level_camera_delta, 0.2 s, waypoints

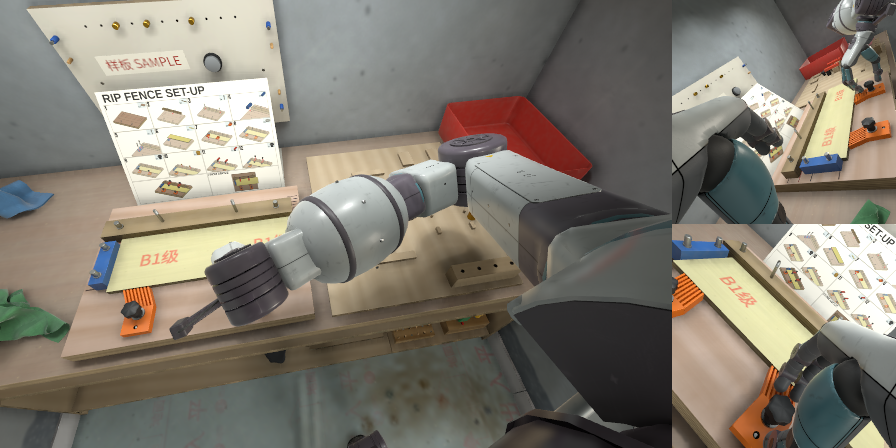R -190 569 250, -1 100 -1, -49 1 87, 44, tips 21 25 153, 34 90 154, 9 90 154. L -710 413 186, 26 94 23, -71 35 -62, 119, tips 21 14 152, 30 -130 154, 6 -130 154. Base. Head -27 54. Camera 654, 0 81 59, 100 0 0

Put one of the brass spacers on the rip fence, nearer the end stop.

R500497500500500500501t500499500i500500500m500501501 L500500500i500500500m500500500 B500500500 E500500
